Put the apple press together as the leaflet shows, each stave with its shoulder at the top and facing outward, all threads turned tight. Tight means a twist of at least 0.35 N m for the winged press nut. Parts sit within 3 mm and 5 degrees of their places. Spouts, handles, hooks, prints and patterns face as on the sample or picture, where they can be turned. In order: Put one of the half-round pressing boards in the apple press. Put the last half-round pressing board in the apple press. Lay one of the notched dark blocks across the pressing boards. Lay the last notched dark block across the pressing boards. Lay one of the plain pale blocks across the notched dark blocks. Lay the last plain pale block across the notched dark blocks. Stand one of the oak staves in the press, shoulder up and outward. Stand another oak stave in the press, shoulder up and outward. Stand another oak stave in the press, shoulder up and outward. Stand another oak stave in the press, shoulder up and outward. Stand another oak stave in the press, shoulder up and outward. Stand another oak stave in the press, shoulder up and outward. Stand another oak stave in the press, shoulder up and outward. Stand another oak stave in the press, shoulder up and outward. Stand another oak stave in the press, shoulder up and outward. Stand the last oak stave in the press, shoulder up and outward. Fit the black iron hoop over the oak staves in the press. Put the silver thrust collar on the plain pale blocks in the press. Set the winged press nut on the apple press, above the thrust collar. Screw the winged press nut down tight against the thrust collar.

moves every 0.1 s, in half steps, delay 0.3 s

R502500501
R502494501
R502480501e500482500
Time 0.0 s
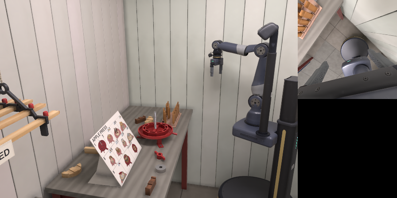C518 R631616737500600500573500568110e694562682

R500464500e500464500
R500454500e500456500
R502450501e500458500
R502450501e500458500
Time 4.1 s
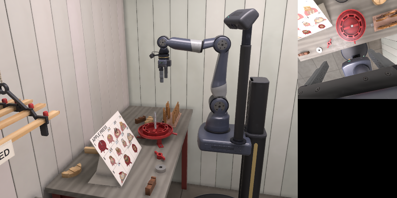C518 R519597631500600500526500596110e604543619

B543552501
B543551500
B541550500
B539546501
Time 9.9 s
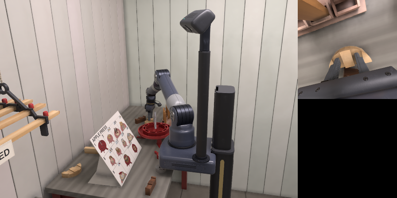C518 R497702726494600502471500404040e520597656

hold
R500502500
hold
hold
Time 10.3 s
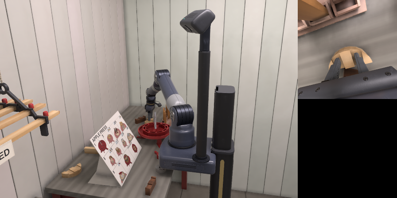C518 R497702726494600502471500404034e520597657

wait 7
R501490498
R501476498
R501452498
R504436495
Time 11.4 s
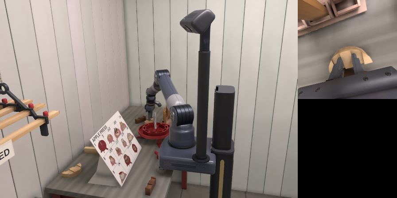C518 R497702726494600502471500404026e520598657

R512432479
R521438459498502499500
R535448432498504499500
R547458411499504502500
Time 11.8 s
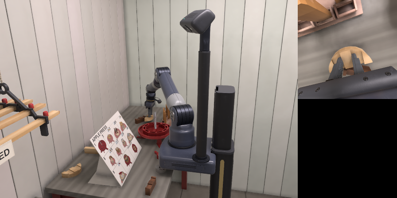C518 R497693725494600503471501404026e521592654

R553462400499504502500
R557462397498504499500
R556464399498504499500
R557464395498504499500
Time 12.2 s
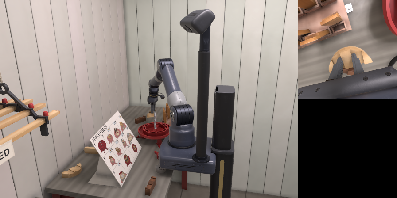C518 R504681712493600503469500405026e525575643

R557464395498504499500
R554464398498504499500
R553464400498506499500
R551466400
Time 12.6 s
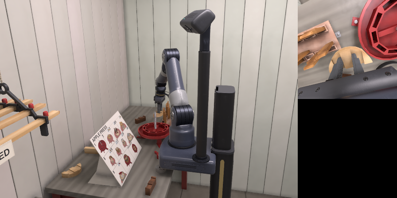C518 R516673690493600502466500406026e533559626

R539478406
R518492415
R478518432500494500500
R444544448500486500500
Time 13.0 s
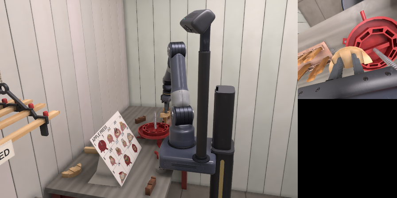C518 R528665668493600502463500407026e539548606

R432558465500484500500
R437558475500488500500
R456544486500492500500
R477526494
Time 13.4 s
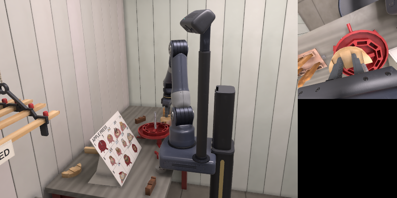C518 R525668652493600502467500405026e538546597

R494512500
R497508501
hold
hold
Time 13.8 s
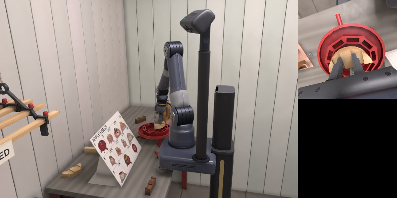C518 R515677648494600502474500404026e533548604

hold
R501502498
R501506496
R502510494
R502514494
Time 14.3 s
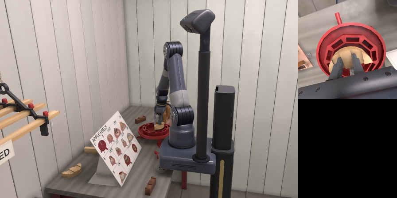C518 R515678648494600502473500404026e533548605

R501520496
R501526498
R500526500
R498524499
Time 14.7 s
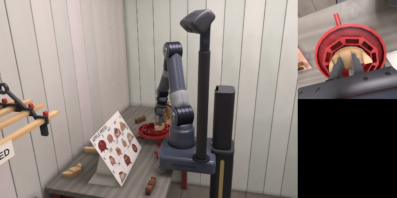C518 R515680647494600502473500404026e532549606

R498516499
R497514501
R499510502
R500506500
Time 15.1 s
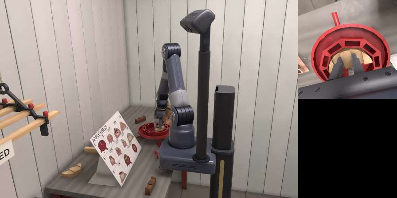C518 R515685647494600502473500404026e531551611

hold
hold
R500502500500500500513
hold
hold
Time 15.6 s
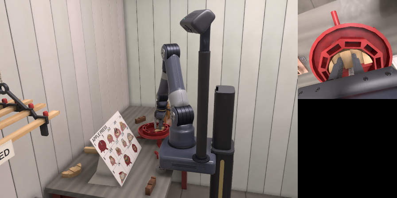C518 R515687647494600502473500404026e530552613

hold
R500498500
R500482500
R500460500
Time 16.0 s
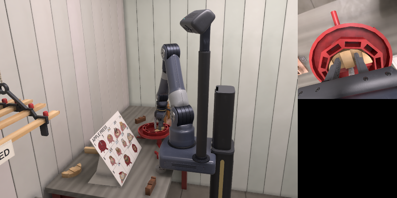C518 R515687647494600502473500404039e530552613

R500426500
R501396498
R501378498
R497378497500496500500
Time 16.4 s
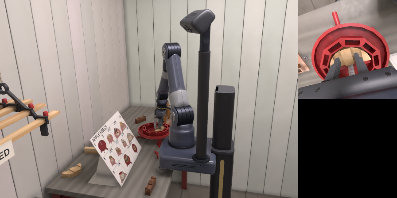C518 R515682647494600502473500404039e531550609

R486394491500482500500
R470420483501468498500
R450450473503448499500
R436474464504430499500
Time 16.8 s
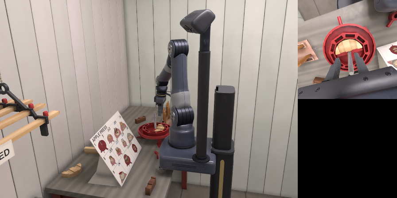C518 R515657647493600502474501403039e539544586

R429486461505422498500
R425490460505420498500
R425490460504418499500
R427490461504418499500
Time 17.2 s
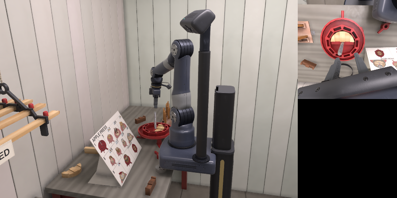C518 R505645642493600502512503401039e542543576

R425490460504418499500
R424492457505418498500
R425490460505420498500
R425490460504418499500
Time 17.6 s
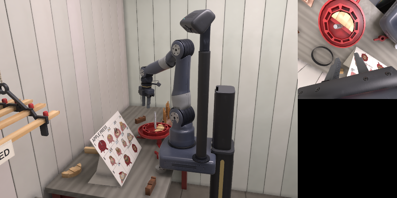C518 R489642633494600503566506426039e542543576

R427490461504418499500
R427490461505420498500
R427490461505422498500
R426490458503418499500
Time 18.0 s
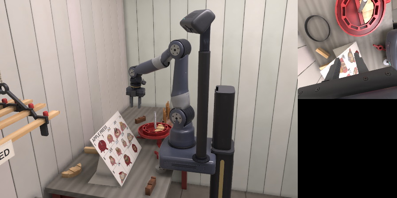C518 R473639624494600503597507478039e538543579

R426490458504418499500
R429490461505420498500
R429490461505420498500
R427490461505420498500
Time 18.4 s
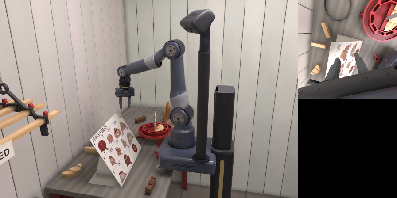C518 R457636615494600503592504539039e531544581

R428490459505420498500
R428490459505420498500
R432496460505420498500
R437508458505420498500
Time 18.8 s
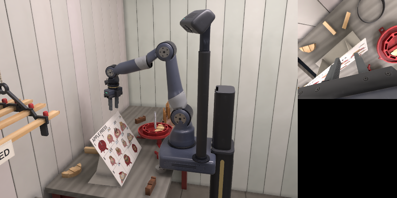C518 R441633606494600503553500585039e521546582

R442528453505418498500
R450544450503418497500
R457556448503418497500
R458562446505418498500
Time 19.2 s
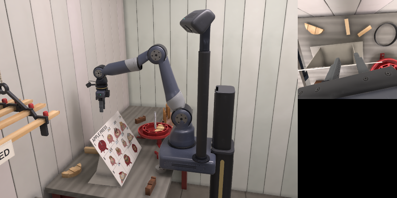C518 R426633597494600504495496600039e509549582

R458566446504418499500
R460564447504418499500
R460564447505418498500
R458564446505418498500
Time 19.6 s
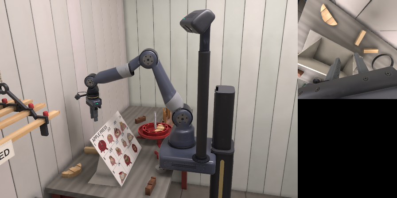C518 R416644586495600504438494578039e497555579

R460564447505418498500
R462562448505420498500
R460564447505420498500
R459564449505420498500
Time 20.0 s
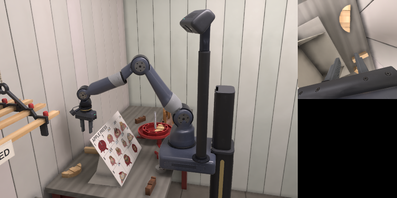C518 R407657574495600504404494527039e486562574

R460564447505418498500
R461562450503422497500
R467568456503432497500
R476570466503448499500
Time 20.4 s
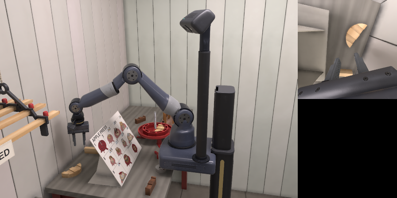C518 R398671562495600504406497467039e475573568

R484572479502468501500
R493570491500486500500
R501554498500496500500
R502532501
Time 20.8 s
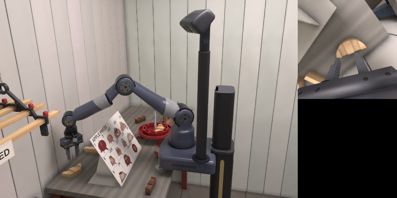C518 R390686553495600504434500425039e466586563

R502516501
R499510502
hold
hold
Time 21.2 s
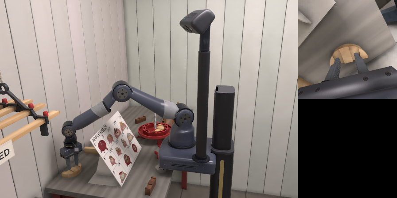C518 R389697551495600505439501421039e462593562

R502500501
hold
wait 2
R502500501
hold
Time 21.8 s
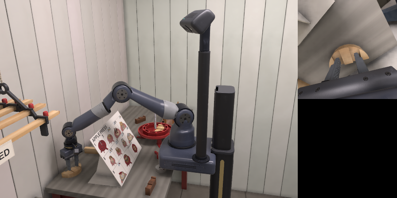C518 R389698552495600505438500421039e462593562

hold
hold
R504508501
R506518502
R505522504
R503520503
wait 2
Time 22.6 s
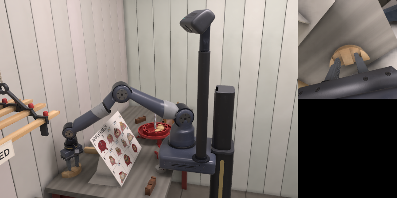C518 R390700552495600505438500421039e462594562

R502502501500500500475
hold
hold
hold
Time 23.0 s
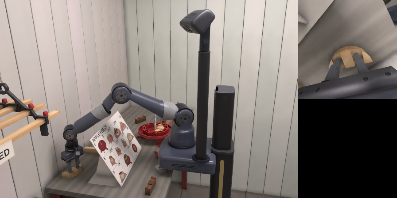C518 R390702552495600505438500421039e461595562

hold
hold
R503494503
R505486508500504500500
R510474531497514501500
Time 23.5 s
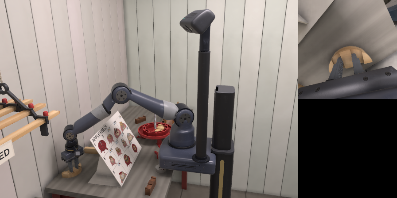C518 R390702552495600505438500421026e461595562

R517468559497526501500
R527468589498540499500
R532470610496550499500
R535470621496554501500
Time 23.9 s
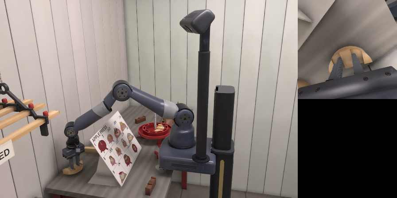C518 R392698557495600504433499426026e462592564

R536470624496554499500
R537472620498554499500
R538472623498556499500
R537472620499554497500
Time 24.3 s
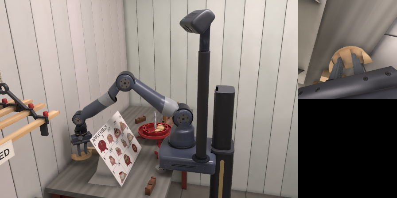C518 R398692580496600503411498455026e467583576

R536472617499554497500
R536470622498556499500
R539470621498554499500
R536472622499554497500
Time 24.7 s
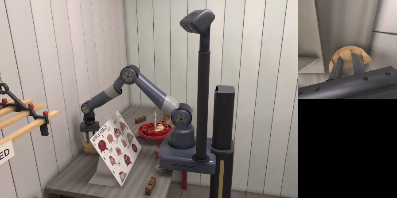C518 R406685606499600502400499495026e472577589

R536472622499554497500
R538474618501554498500
R544474612501556498500
R560480586499554497500
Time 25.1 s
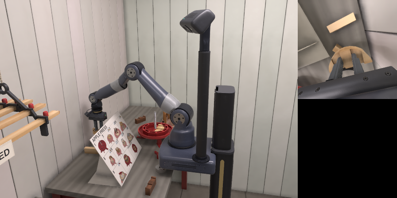C518 R414679633500600501407500536026e478575602

R582486562501554498500
R604494529501554498500
R619500505501552496500
R626502493499552496500
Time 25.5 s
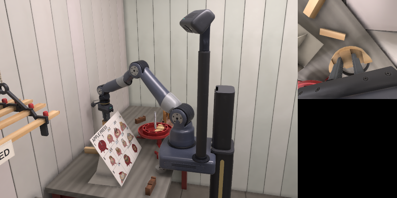C518 R425674654502600499429502571026e484575613

R631504490499554496500
R633504491501554496500
R629504492501552496500
R629504492501552496500
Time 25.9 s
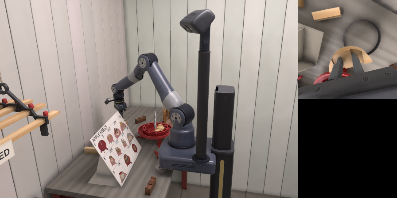C518 R451674656503600499463502593026e497564613

R626504493501550496500
R613508494501546496500
R589514494501536496500
R559516496501524498500
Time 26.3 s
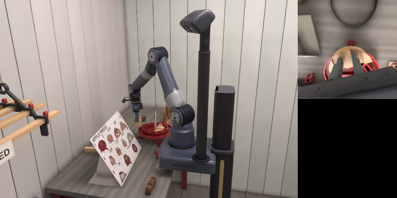C518 R479674654505600498503501600026e512555611

R529512498499510497500
R511508500
R502506501500500500500
R500504500
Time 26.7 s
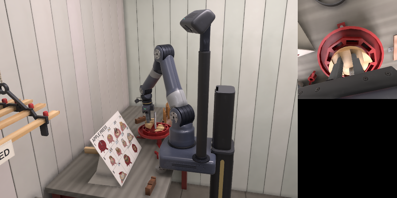C518 R496677653506600498526501597026e521552610

hold
hold
hold
hold
hold
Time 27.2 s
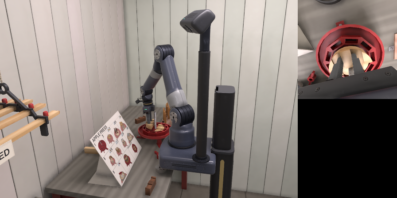C518 R497677653506600497526501596026e521553611

R498502499
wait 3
R503504499
R504510499
R504518499
R503524499
R503528499
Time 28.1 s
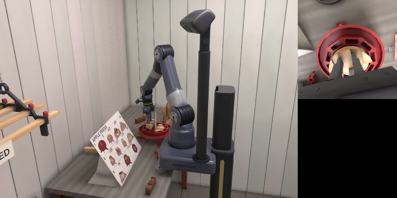C518 R496678653506600497526501596026e520553611

R503528499
R503526499
R502520501
R503514499
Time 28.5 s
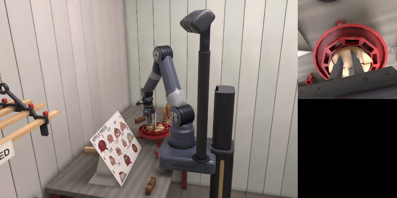C518 R497682653506600497526501596026e519554614

R500506500
hold
R500502500
hold
